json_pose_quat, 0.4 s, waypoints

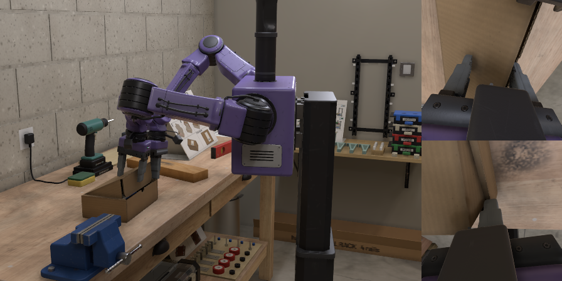R 434 -157 967, 4 16 -99, -16 -97 -16, 0. L 484 -43 999, 18 -3 -98, -97 15 -18, 62. Base. Camera -48 1581 1487, 16 -96 -22, -99 -16 0
{"right": {"position": [0.434, -0.157, 0.967], "rotation": [0.081, -0.993, 0.083, -0.011], "gripper": 0.000}, "left": {"position": [0.484, -0.043, 0.999], "rotation": [0.058, -0.647, 0.757, -0.072], "gripper": 0.062}, "base": [0.000, 0.000, 0.000]}

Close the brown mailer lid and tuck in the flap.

{"right": {"position": [0.433, -0.157, 0.961], "rotation": [0.079, -0.993, 0.082, -0.006]}, "left": {"position": [0.461, -0.038, 0.971], "rotation": [0.041, -0.648, 0.759, -0.048], "gripper": 0.061}}
